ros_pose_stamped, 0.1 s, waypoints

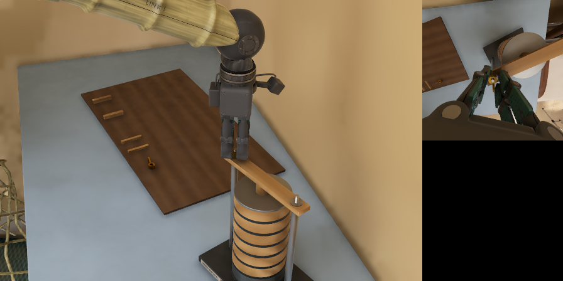R 792 -395 296, -1 1 -100, -16 -99 -1, 21. Base. Camera 693 -1276 942, 5 81 -58, 100 -6 0
pose: {position: {x: 0.7916, y: -0.3946, z: 0.2955}, orientation: {x: -0.997, y: 0.082, z: 0.003, w: 0.003}}
gripper: {position: 0.0205}
base: {forward: 0.0000, left: 0.0000, turn_left: 0.000}

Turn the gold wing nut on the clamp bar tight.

pose: {position: {x: 0.7921, y: -0.3950, z: 0.2952}, orientation: {x: -0.986, y: 0.169, z: 0.003, w: 0.004}}
gripper: {position: 0.0197}
